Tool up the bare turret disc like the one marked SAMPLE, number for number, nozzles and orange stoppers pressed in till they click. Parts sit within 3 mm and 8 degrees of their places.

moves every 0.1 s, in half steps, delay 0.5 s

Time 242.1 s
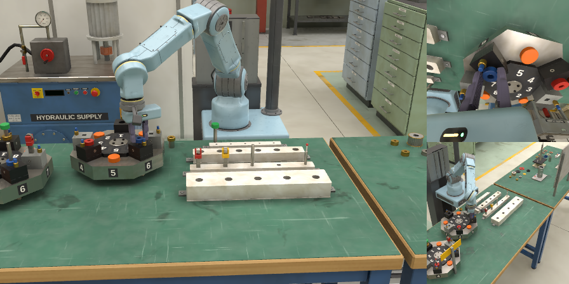C523 R444633562500600498412499453026e497552618

hold
hold
hold
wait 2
R500500500500500500510
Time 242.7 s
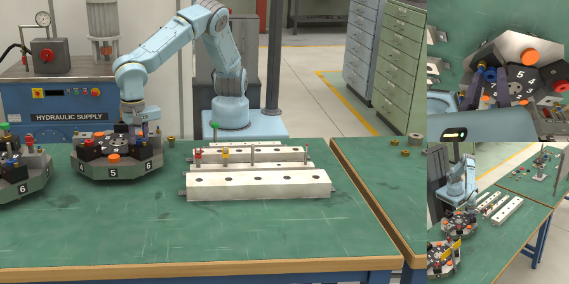C523 R444634562500600498412499453026e497553618

R500500500500500500508
hold
hold
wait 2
R498500500
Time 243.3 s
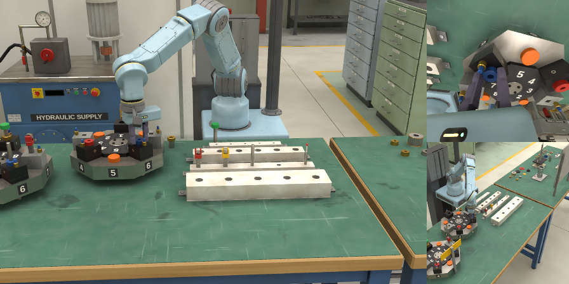C523 R444634562500600498412499453033e497553618

R496498498
R496482498
R500462502
R506450521500498502500
R514454542
R527476571502496500500
R534504594502496500500
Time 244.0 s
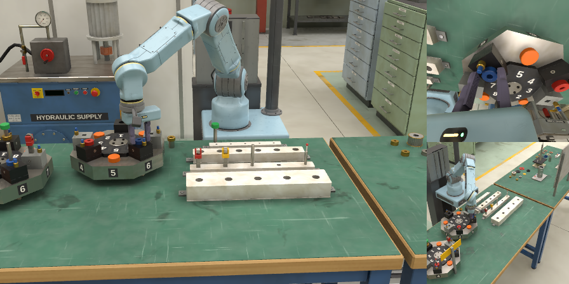C523 R444633561500600498412499453034e497553618

R538524602502496500500
R537534604502494500500
R538546598
R534552594500496498500
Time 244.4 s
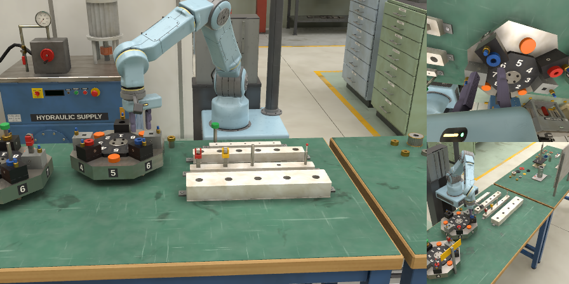C523 R445624566499600498412498452034e499547623

R530550582502496498500
R525544569502496500500
R521534550
R512524535
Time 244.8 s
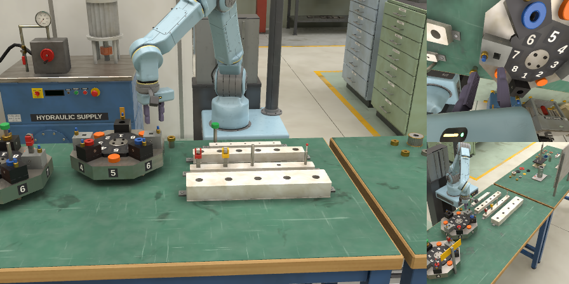C523 R454629590499600499415498448034e506535640

R508518523
R507510515
R503504508
R500502504500498500500
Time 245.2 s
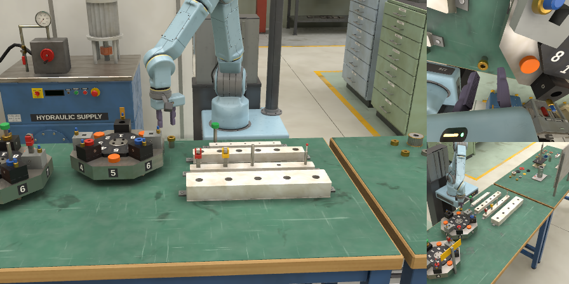C523 R460639605499600500416499446034e507532645

hold
hold
hold
R500526500
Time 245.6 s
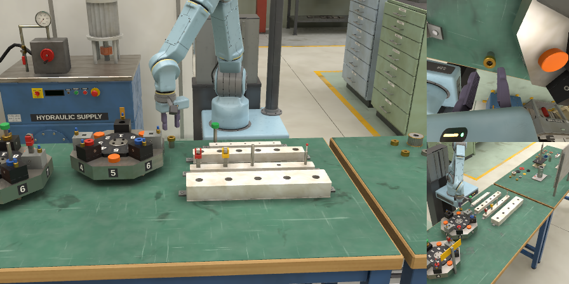C523 R462643612499600500416499445034e507532647

R498550500
R498546498
R500528500
R504516504
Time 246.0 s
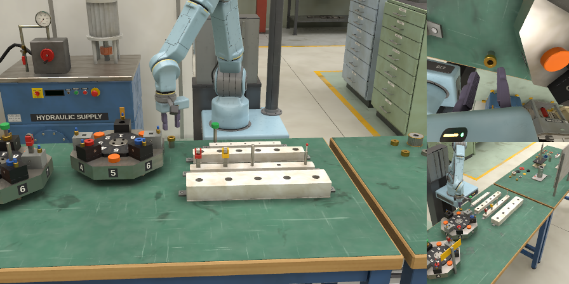C523 R462643612499600500417499445034e506532647

R506510505
hold
R502500500
R500500500500500500479
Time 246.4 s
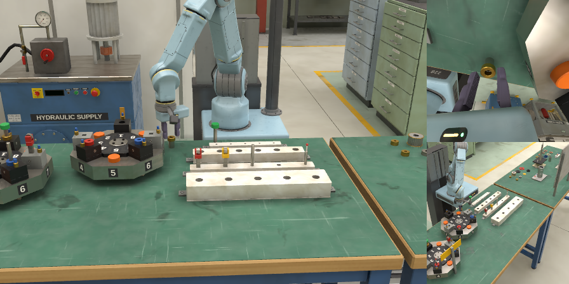C523 R462652612499600500417499445034e503535640

hold
hold
hold
hold
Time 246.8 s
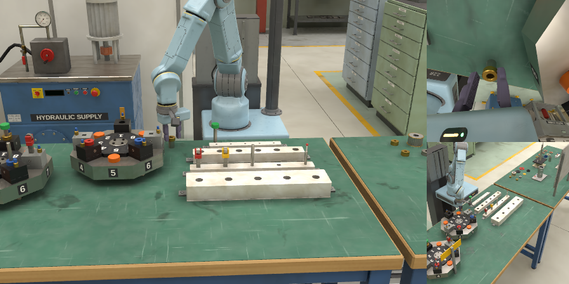C523 R463653612499600500417499445034e503535640

hold
hold
hold
R498480500
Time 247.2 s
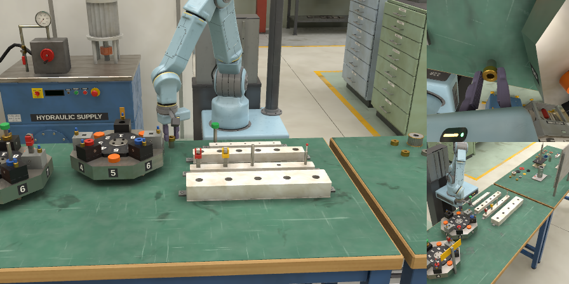C523 R463653612499600500417499445025e503535640

R494458497
R473438493
R449428489
R427420484
R414418481
R404422476
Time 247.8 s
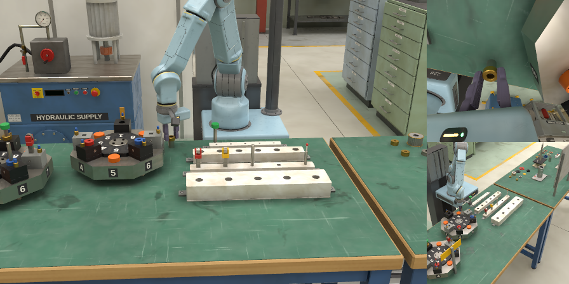C523 R462650612499600500417499445025e504534643

R402428476
R404438478
R415454481500500500500
R447494486
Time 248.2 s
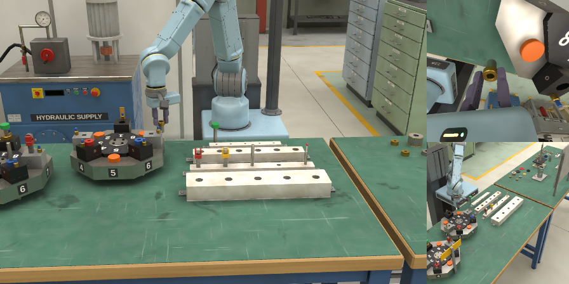C523 R452636610499600500417499445025e504532647

R481530494
R496538498
R500526500
R502514500
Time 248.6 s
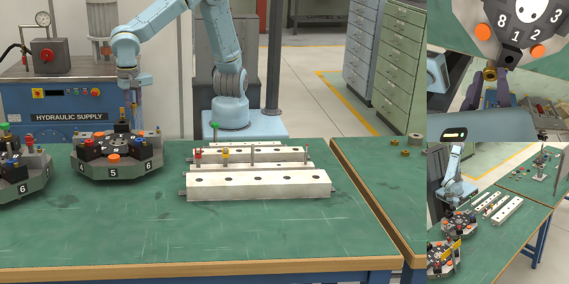C523 R431620605499600500417499445025e496535644

hold
hold
hold
hold
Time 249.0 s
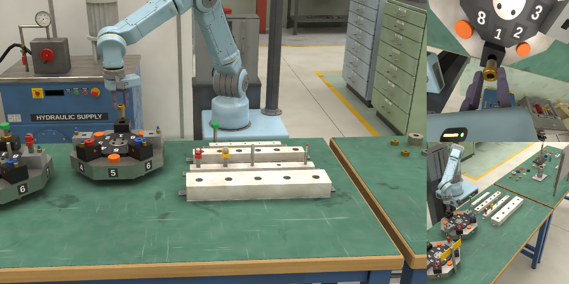C523 R424623603499600500417499445025e491538639

R498500500
R498504500498502500500
R500506500
R500508500
R500510500
R500512500
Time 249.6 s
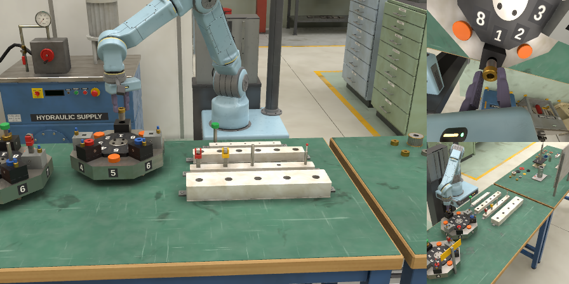C523 R425625603499600500417499445025e491539639

R502512500
R500512500
R500512500
R500510500
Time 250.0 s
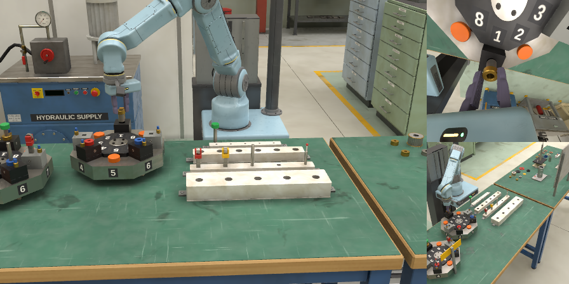C523 R424627603499600499416499446025e490539638

R500510500
R500512498
R500512498
R500510500
